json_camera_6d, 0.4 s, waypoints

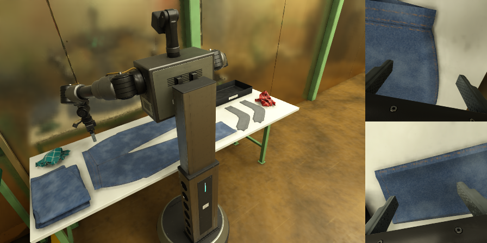R 82 -139 1789, 7 84 54, -81 36 -46, 102. L -640 104 1530, 7 84 53, -52 -42 74, 110. Base. Camera 964, -7 -84 -54
{"right": {"position": [0.082, -0.139, 1.789], "rotation": [0.581, 0.401, -0.708, -0.811, 0.362, -0.460], "gripper": 0.102}, "left": {"position": [-0.640, 0.104, 1.530], "rotation": [-0.849, 0.331, -0.412, -0.524, -0.424, 0.739], "gripper": 0.110}, "base": [0.000, 0.000, 0.000]}

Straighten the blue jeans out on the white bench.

{"right": {"position": [0.085, -0.152, 1.818], "rotation": [0.822, 0.253, -0.510, -0.565, 0.476, -0.674], "gripper": 0.094}, "left": {"position": [-0.640, 0.104, 1.530], "rotation": [-0.849, 0.331, -0.412, -0.524, -0.424, 0.739], "gripper": 0.110}, "base": [0.000, 0.000, 0.000]}
